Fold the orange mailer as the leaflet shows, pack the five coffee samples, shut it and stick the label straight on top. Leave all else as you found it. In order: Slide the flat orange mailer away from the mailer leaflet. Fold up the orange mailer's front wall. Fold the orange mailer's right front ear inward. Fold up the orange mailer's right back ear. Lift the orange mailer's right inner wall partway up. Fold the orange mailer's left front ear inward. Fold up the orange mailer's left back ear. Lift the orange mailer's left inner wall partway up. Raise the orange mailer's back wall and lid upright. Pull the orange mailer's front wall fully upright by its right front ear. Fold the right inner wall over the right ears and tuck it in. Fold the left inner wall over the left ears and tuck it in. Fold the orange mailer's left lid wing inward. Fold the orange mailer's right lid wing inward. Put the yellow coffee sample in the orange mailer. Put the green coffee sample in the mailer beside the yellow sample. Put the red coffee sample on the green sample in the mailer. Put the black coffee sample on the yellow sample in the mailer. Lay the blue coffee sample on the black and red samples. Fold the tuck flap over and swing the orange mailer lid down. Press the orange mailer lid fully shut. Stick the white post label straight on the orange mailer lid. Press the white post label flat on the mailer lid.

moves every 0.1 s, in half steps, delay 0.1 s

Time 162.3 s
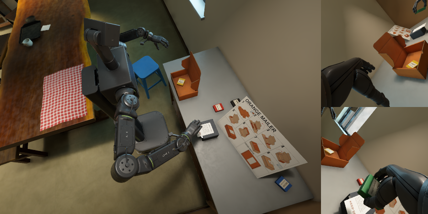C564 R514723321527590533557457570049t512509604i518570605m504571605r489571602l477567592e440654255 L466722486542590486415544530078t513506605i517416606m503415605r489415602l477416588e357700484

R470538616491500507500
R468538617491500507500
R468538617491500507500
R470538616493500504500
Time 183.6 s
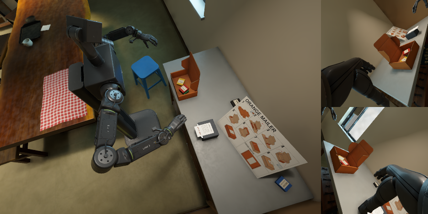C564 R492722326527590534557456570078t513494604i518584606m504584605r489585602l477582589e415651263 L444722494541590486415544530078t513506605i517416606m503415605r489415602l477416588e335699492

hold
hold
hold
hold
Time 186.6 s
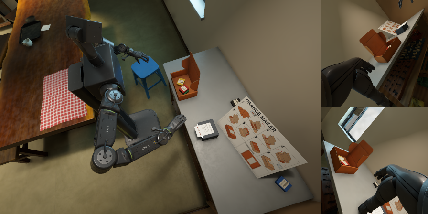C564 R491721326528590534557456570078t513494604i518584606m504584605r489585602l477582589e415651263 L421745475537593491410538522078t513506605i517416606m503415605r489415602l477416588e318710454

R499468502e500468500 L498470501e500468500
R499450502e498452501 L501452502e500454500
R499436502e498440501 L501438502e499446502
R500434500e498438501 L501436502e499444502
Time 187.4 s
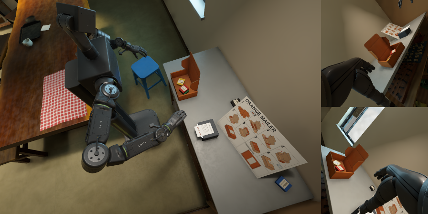C564 R491704326528590534557456570078t513494604i518584606m504584605r489585602l477582589e414634263 L420728475537593491410538522078t513506605i517416606m503415605r489415602l477416588e318694455

R498452501e500452500 L501454502e502452499
R499460502e504458499 L501460502e501452498
R501476502 Le501466498
hold
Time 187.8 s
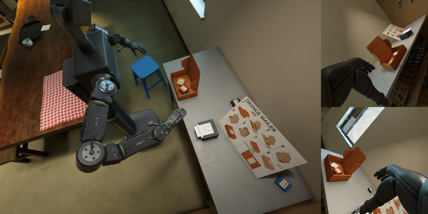C564 R491697327528590534557456570078t513494604i518584606m504584605r489585602l477582589e415627263 L421721475537593491410538522078t513506605i517416606m503415605r489415602l477416588e318686454

L498498501
hold
R498498501
hold
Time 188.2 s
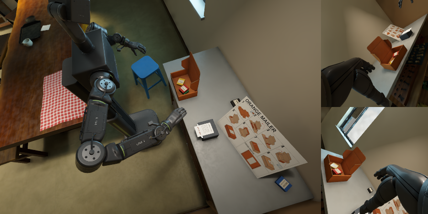C564 R491697326528590534557456570078t513494604i518584606m504584605r489585602l477582589e415627263 L420721475537593491410538522078t513506605i517416606m503415605r489415602l477416588e318685454

hold
B502499506
B507498518
B514497532
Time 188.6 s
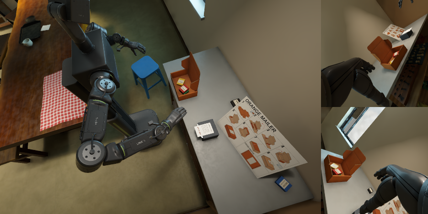C564 R493697329527590535555456571078t513494604i518584606m504584605r489585602l477582589e419627264 L419720476537593492410538520078t513506605i517416606m503415605r489415602l477416588e318685453

B520496545
B525496557
B528495567
B530495572
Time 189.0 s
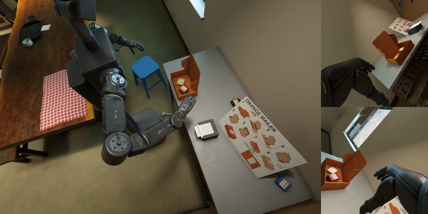C564 R511697350521590539543456579078t513494604i518584606m504584605r489585602l477582589e448627274 L414721483538593498408538506078t513506605i517416606m503415605r489415602l477416588e318685444

B531494574
B532495574
B530495570
B527495563
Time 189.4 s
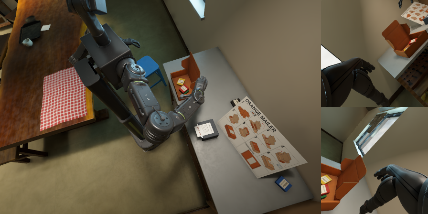C564 R529697382512590542525456586078t513494604i518584606m504584605r489585602l477582589e483627294 L406721491537593506409538486078t513506605i517416606m503415605r489415602l477416588e319685432

B522496553
B517497541
B511498527
B505499512
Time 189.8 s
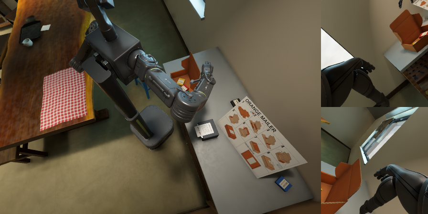C564 R536697403507590543514456589078t513494604i518584606m504584605r489585602l477582589e501627309 L400721495536593510411538474078t513506605i517416606m503415605r489415602l477416588e322685425

hold
hold
hold
hold
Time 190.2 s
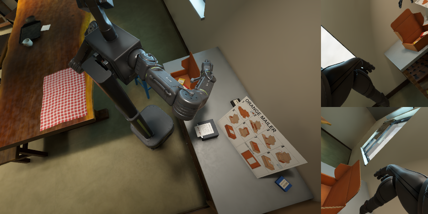C564 R535697403507590543513456589078t513494604i518584606m504584605r489585602l477582589e502627310 L399721495536593511411538474078t513506605i517416606m503415605r489415602l477416588e322685425

hold
hold
hold
hold
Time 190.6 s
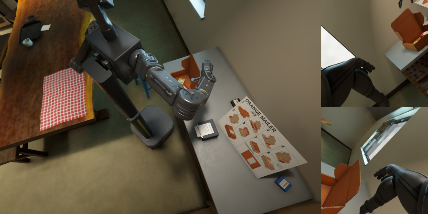C564 R536697403507590543513456589078t513494604i518584606m504584605r489585602l477582589e502627309 L399721495536593511411538474078t513506605i517416606m503415605r489415602l477416588e322685425

R504500499500502500500
R532500502499510496500
R583502500495528489500
R647502492489552482500
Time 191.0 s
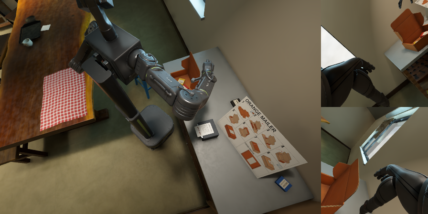C564 R541697403511590542518457588078t513494604i518584606m504584605r489585602l477582589e503628310 L399721495536593511411538474078t513506605i517416606m503415605r489415602l477416588e322685425

R701498477482574480500
R733492456477592484500e547548533
R733486435473602491500e549552542
R705482422470602504500
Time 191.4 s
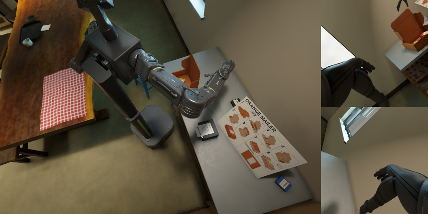C564 R579697396535592519555464575078t513494604i518584606m504584605r490585602l477582589e510635315 L399721495536593511411538474078t513506605i517416606m503415605r489415602l477416588e322685425

R658480418472594518500
R607484429476582527500
R562488445481564530500
R530492467487544527500
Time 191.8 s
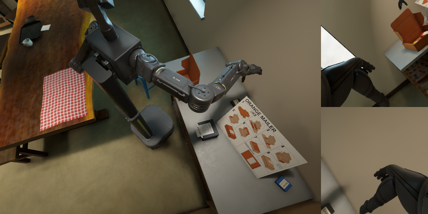C564 R602695382523597490589483542078t513494604i518584606m504584605r490585602l477582589e518641324 L399721495536593511411538474078t513506605i517416606m503415605r489415602l477416588e322685425

R510494483492524517500
hold
hold
hold
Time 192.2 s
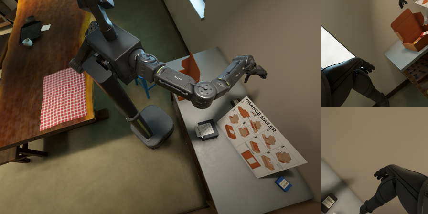C564 R603695380514598485594491533078t513494604i518584606m504584605r490585602l477582589e520643327 L399721495536593511411538474078t513506605i517416606m503415605r489415602l477416588e322685425

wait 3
R496496501
hold
R496496501
hold
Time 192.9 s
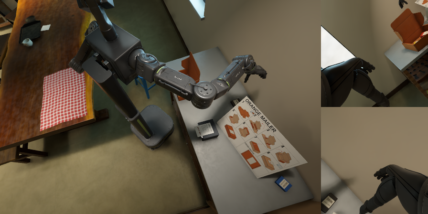C564 R603694380514598485594491533078t513494604i518584606m504584605r490585602l477582589e520642327 L399721495536593511411538474078t513506605i517416606m503415605r489415602l477416588e322685425

hold
R496538501t500496499i500505499m500505500r500505500l499506497
R496576501
R496606501
R496612501
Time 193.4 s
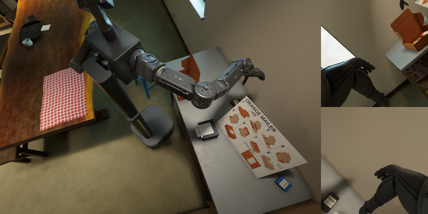C564 R602705380514598485594491533081t513490604i518589604m504589605r489590602l476587586e521645329 L399721495536593511411538474078t513506605i517416606m503415605r489415602l477416588e322685425

R494614502
R494612500
R494612500500500500500
R494606500
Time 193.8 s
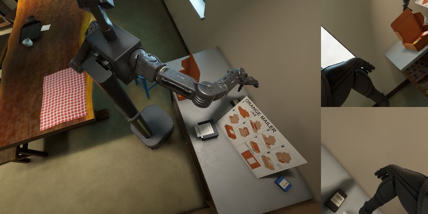C564 R602725380514598485594492533081t513490603i518589604m504589605r489590602l476588586e523652333 L399721495536593511411538474078t513506605i517416606m503415605r489415602l477416588e322685425

R494574502
hold
hold
hold
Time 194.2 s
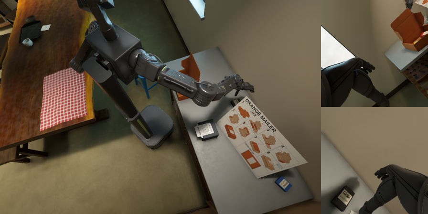C564 R602735380514598485594492533081t513490603i518589604m504589605r489590602l476588586e524656336 L399721495536593511411538474078t513506605i517416606m503415605r489415602l477416588e322685425

hold
hold
hold
R498508501e502506501 L498508501e500510500
R498522501e502520501 L498524501e500524500
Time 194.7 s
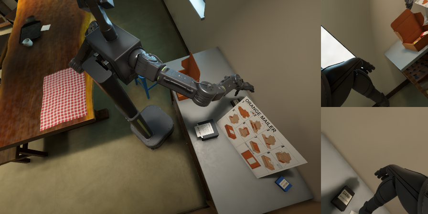C564 R602735380514598485594492533081t513490603i518589604m504589605r489590602l476588586e524656337 L399721495536593511411538474078t513506605i517416606m503415605r489415602l477416588e322685425

R498540501e501538502 L498542501e500540500
R498556501e501552504 L498558501e502550499
R498562501e501558504 L498562501e504554499
R498556499e501554502 L498556499e502552499
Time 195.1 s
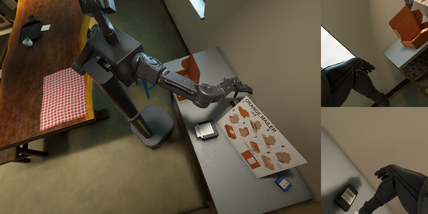C564 R602744380514598485594492533081t513490603i518589604m504589605r489590602l476588586e524664337 L399730495536593511411538474078t513506605i517416606m503415605r489415602l477416588e322693425

R498550499e500550500 L498550499e500550500
R498548499e500550500 L498550499e500550500
R498546501e500550500 L498550501e500550500
R498540501e499548498 L498544501e498548501
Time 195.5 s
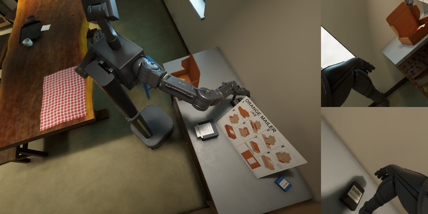C564 R602753380514598485594492533081t513490603i518589604m504589605r489590602l476588586e524673337 L399739495536593511411538474078t513506605i517416606m503415605r489415602l477416588e322702425

R498530501e498538494 L498530501e496542501
hold
hold
hold
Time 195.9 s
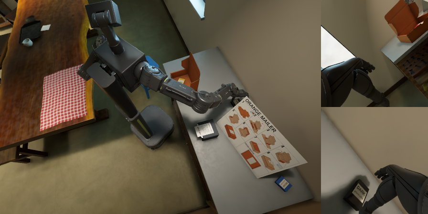C564 R602757380514598485594492533081t513490603i518589604m504589605r489590602l476588586e524678337 L399743495536593511411538474078t513506605i517416606m503415605r489415602l477416588e322707425

R498498501
L498502501
hold
R498510501
R498536501
R499558498
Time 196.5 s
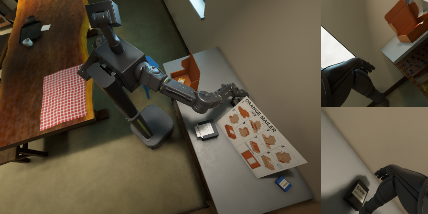C564 R602758380514598485594492533081t513490603i518589604m504589605r489590602l476588586e524679338 L399743495536593511411538474078t513506605i517416606m503415605r489415602l477416588e322707425

R499564498
R500558500
R498548501
R498536501
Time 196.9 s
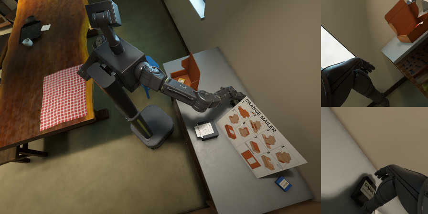C564 R602769380514598485594492533081t513490603i518589604m504589605r489590602l476588586e524685342 L399743495536593511411538474078t513506605i517416606m503415605r489415602l477416588e322707425

hold
hold
R498500501
hold
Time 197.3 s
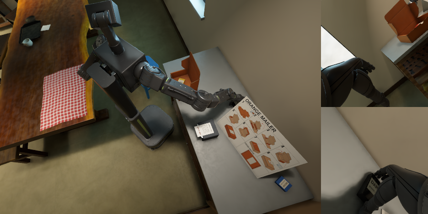C564 R602772380514598485594492533081t513490603i518589604m504589605r489590602l476588586e524687344 L399743495536593511411538474078t513506605i517416606m503415605r489415602l477416588e322707425

hold
Rt500504501i500492501m500495500r500495500l500496502
Rt500510501i500486501m500489500r500489500l501492504
Rt500512501i500486501m500488500r500488500l501492504
Rt500512500i500490500m500488500r500488500l500493503
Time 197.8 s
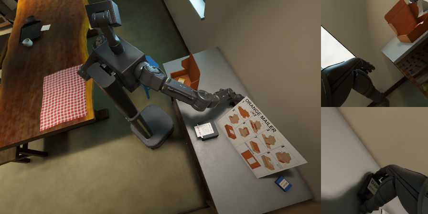C564 R602772380514598485594492533067t513499605i518576605m504580605r490580602l477581589e524687344 L399743495536593511411538474078t513506605i517416606m503415605r489415602l477416588e322707425

Rt500506500i500495500m500495500r500495500l500492502
Rt500498500i500501500m500499500r500495500l500497501
Rt499510501i500497500m500499500r500499500l500496501
Rt500520500i500492500m500497500
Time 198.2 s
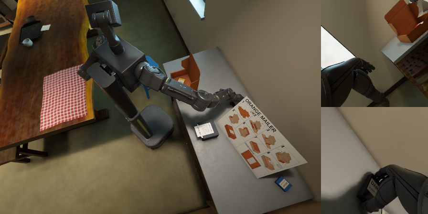C564 R602772380514598485594492533064t513499604i518575605m504576605r489575602l477575591e524687344 L399743495536593511411538474078t513506605i517416606m503415605r489415602l477416588e322707425

Rt501527499i499487500m500494500r500497500
Rt501524499
Rm500492499r500495500l500499500
Ri500486499
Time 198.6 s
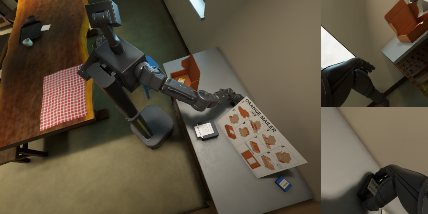C564 R602772380514598485594492533060t513502605i517575605m503575605r489575602l477572592e524687344 L399743495536593511411538474078t513506605i517416606m503415605r489415602l477416588e322707425

hold
Rt500524498
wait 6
R498486501
R498464501
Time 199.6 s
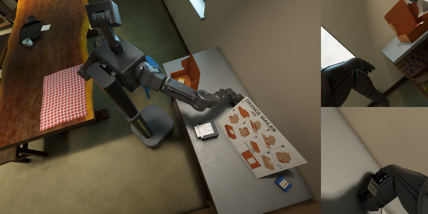C564 R602772380514598485594492533060t513502605i518574605m503575605r489575602l477572592e524687344 L399743495536593511411538474078t513506605i517416606m503415605r489415602l477416588e322707425

R498436499
R498414499
R498400499
R498390501
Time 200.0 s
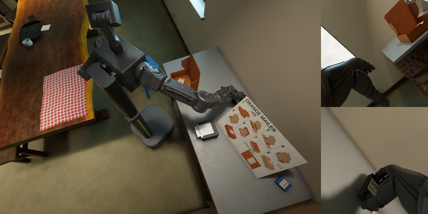C564 R602759380514598485594491533060t513502605i518574605m503575605r489575602l477572592e524680338 L399743495536593511411538474078t513506605i517416606m503415605r489415602l477416588e322707425

R498386499
R498384499
R498384501
R498384501
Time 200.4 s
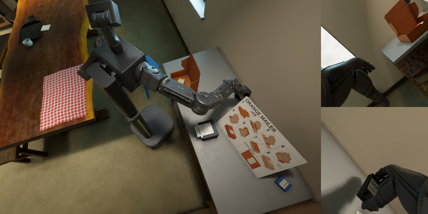C564 R602740380514598485594491533060t513502605i518574605m503575605r489575602l477572592e522671331 L399743495536593511411538474078t513506605i517416606m503415605r489415602l477416588e322707425

R498384501
R498384499
R498402499
R498438501
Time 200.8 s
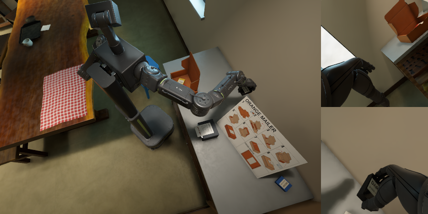C564 R602720380514598485594491533060t513502605i518574605m503575605r489575602l477572592e520666327 L399743495536593511411538474078t513506605i517416606m503415605r489415602l477416588e322707425

R498472501
hold
L498500501
hold
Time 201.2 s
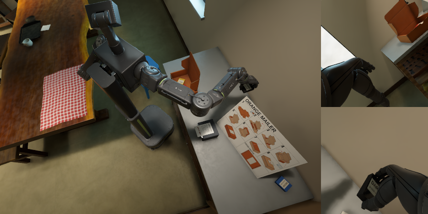C564 R602717380514598485594492533060t513502605i518574605m503575605r489575602l477572592e520665327 L399743495536593511411538474078t513506605i517416606m503415605r489415602l477416588e322707425

R498494501 L496496501
R498484501e500484500 L498486501e500486500
R498468501e500466500 L498470501e500468500
R498450501e500450500 L498452501e500452500
R498436501t499524498i500488500r501495500e499444498 L498438499e498444501
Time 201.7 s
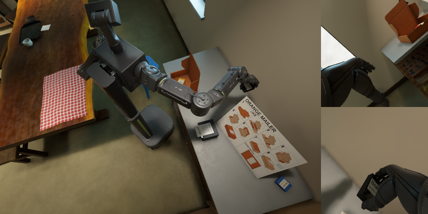C564 R602714380514598485594492533060t513502605i518574605m503575605r489575602l477572592e520660327 L399740495536593511411538474078t513506605i517416606m503415605r489415602l477416588e322703425

R496436499e499444498 L498438499e498444501
R496440499e499446498 L498442499e498446501
R496446501e500450500 L498448501e500450500
R498446501e500450500 L498448501e500450500
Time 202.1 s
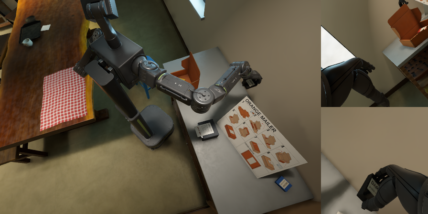C564 R602703380514598485594491533060t513502605i518574605m503575605r490575602l477572592e520651327 L399729495536593511411538474078t513506605i517416606m503415605r489415602l477416588e321693425

R498450501e500450500 L498450501e500450500
R498458501e500452500 L498460501e502452499
R498474501e501466502 L498476501e504466499
hold
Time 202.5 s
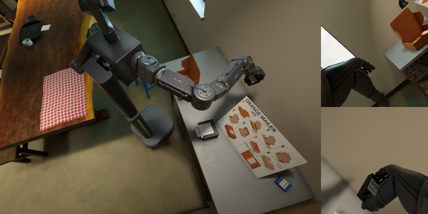C564 R602695380514598485594492533060t513502605i518574605m503575605r490575602l477572592e520643327 L399721495536593511411538474078t513506605i517416606m503415605r489415602l477416588e321685425

R498496501
hold
hold
R467496509506486498500
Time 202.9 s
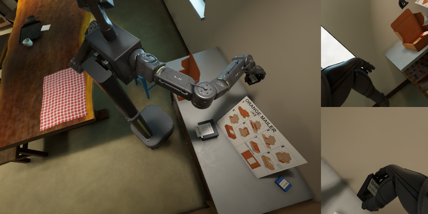C564 R602695380514598485594492533060t513502605i518574605m503575605r490575602l477572592e520642327 L399720495536593511411538474078t513506605i517416606m503415605r489415602l477416588e322685425

R438496517512472497500 L496500501
R417496523513462496500
R411496525516460498500
R411498525516460498500
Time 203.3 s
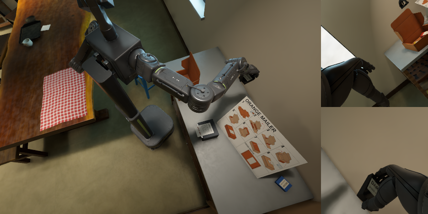C564 R591694384518598494586487549060t513502605i518574605m503575605r490575602l477572592e514638320 L399720495536593511411538474078t513506605i517416606m503415605r489415602l477416588e322685425

R412498527516458498500
R412500527516458498500
R414500526516458498500e462476467
R414498526518458497500e465482472
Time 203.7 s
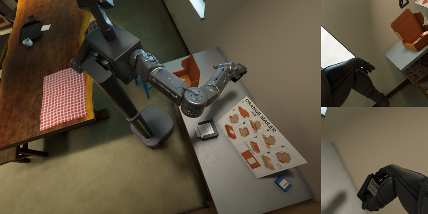C564 R576694389520598508571480567060t513502605i518574605m503575605r490575602l477572592e508632313 L399720495536593511411538474078t513506605i517416606m503415605r489415602l477416588e322685425

R414498526518458497500e469478478
R414500526516458500500e478470488
R412500529516458500500e484466494
R418500527516460498500e483488490
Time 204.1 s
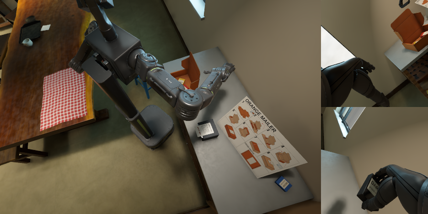C564 R561694394518596523552472581060t513502605i518574605m503575605r490575602l477572592e503628310 L399720495536593511411538474078t513506605i517416606m503415605r489415602l477416588e322685425

R422500526515462496500e473526476
R422500526515462496500
R417498529516460498500t501523499m500494500r500496500
R415498530516458498500
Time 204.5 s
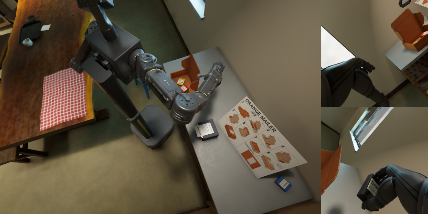C564 R548694398514593534532463587060t513502605i518574605m503575605r490575602l477572592e498634306 L399720495536593511411538474078t513506605i517416606m503415605r489415602l477416588e322685425

R415498532516458498500
R436498524512468499500
R465498516508482500500
hold
